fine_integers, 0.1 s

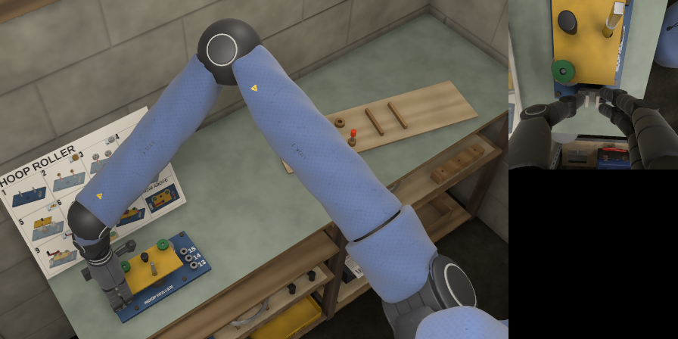R 721 -459 58, 0 1 -100, -57 82 0, 24, tips 0 -27 177, 15 19 178, -15 21 178. Base. Camera 376 228 1407, 0 -62 -79, -100 2 -2
72076,-45903,5758,-9299,29972,87,2403,0,-2656,17653,1517,1940,17835,-1517,2056,17781,0,0,0

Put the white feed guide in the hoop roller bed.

72022,-45847,6352,-9299,29976,87,3315,0,-2960,17654,1517,2681,17836,-1517,2612,17782,-6,-1,1
